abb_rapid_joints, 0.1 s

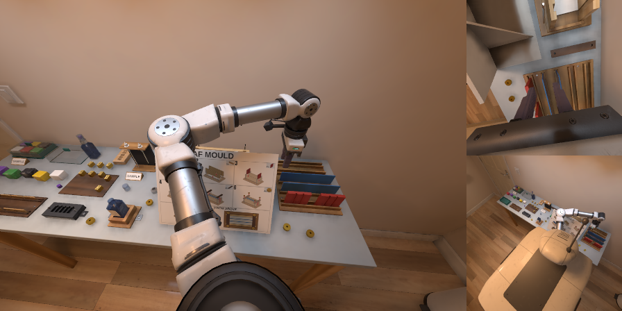R joints -36 102 83 104 76 94 20, 701 -142 1056, 0 2 -100, 100 1 0, 34. Torso joints 689. Base. Camera 253 8 1485, 73 7 -68, 10 -100 0
MoveAbsJ [-36.1,102.4,83.3,104.4,76.5,94.3,20.2], vmax, fine, tool0;
g_MoveTo 34.4;
Set_torso [688.6];
Set_base [0.0,0.0,0.0];

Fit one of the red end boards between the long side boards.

MoveAbsJ [-32.2,101.6,85.2,109.6,77.4,91.5,11.7], vmax, fine, tool0;
Set_base [0.0,-0.1,0.0];
